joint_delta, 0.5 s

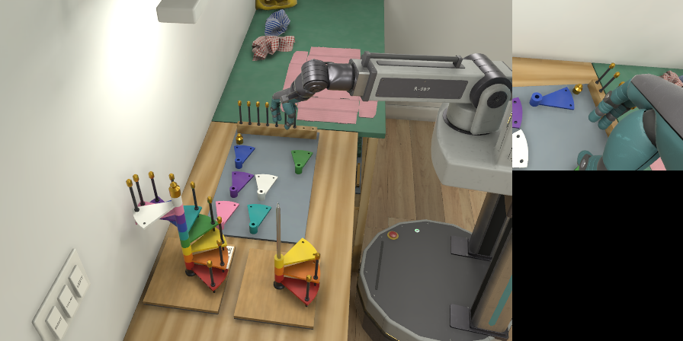R joints -24 99 14 -30 -80 67, 597 152 1027, 4 8 -100, 76 -65 -2, 36, tips 15 22 122, 24 73 123, 7 73 123, -9 32 78, -18 32 70. Torso joints 648. Base. Camera 290 1380 1966, 23 -71 -67, -96 -27 -4

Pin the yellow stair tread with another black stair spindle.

R613487502472452530499t500500500i500499500m500500500r500500499l500500500 B500500500
